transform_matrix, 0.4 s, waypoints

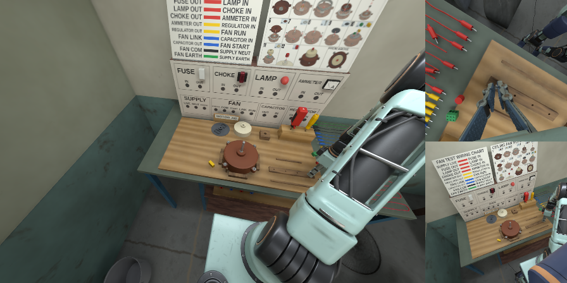R 415 -289 56, 0 0 -100, -72 70 0, 10. Base. Camera -6 149 721, 61 12 -78, 19 -98 0
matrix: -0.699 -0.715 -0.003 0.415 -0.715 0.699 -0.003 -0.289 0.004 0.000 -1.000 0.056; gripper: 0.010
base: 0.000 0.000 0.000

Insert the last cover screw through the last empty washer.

matrix: -0.699 -0.715 -0.011 0.414 -0.715 0.699 -0.005 -0.288 0.011 0.004 -1.000 0.068; gripper: 0.000
